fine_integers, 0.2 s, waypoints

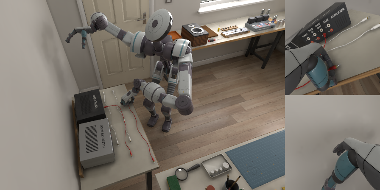R 493 -536 553, 75 -12 -65, 0 -98 19, 119, tips 21 -14 152, 30 130 154, 6 130 155. L 467 -156 -2, 1 -2 -100, -78 63 -2, 4, tips 24 -40 133, 27 -74 135, 9 -54 93. Base. Camera 1464 499 1277, -64 -32 -70, -42 91 -4
49324,-53556,55344,27036,1238,12224,11900,2128,-1355,15192,2995,12957,15361,573,13025,15452,46689,-15621,-163,-13465,28338,-311,369,2401,-4016,13291,2674,-7414,13457,891,-5437,9265,0,0,0

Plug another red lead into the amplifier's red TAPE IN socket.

49342,-53561,55342,27037,1238,12222,11900,2124,-1353,15192,2996,12954,15362,572,13023,15453,46688,-15618,-263,-13457,28339,-280,0,2401,-4258,13305,2674,-7014,13557,890,-5453,9217,10,-12,-4
